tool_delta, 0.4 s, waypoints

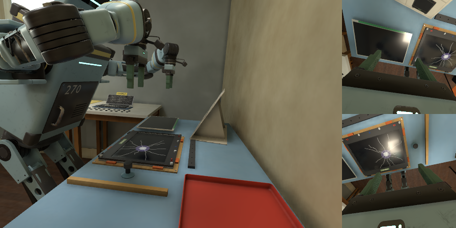R -122 28 658, -1 100 0, -14 0 -99, 100. L -8 50 1103, 0 100 0, -14 0 -99, 93. Base. Camera 311, 1 19 98, 100 -5 0

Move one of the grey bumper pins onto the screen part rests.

R506499579500490500438 L464544560500500500438 B500500500
